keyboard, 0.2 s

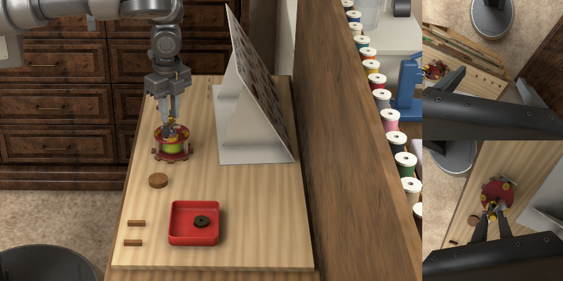R -111 907 1494, 0 100 0, 75 0 66, 22. L -335 763 1768, 0 100 0, -22 0 98, 110. Base. Camera 1912, -1 55 83, 100 1 0

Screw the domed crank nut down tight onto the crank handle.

R> x12
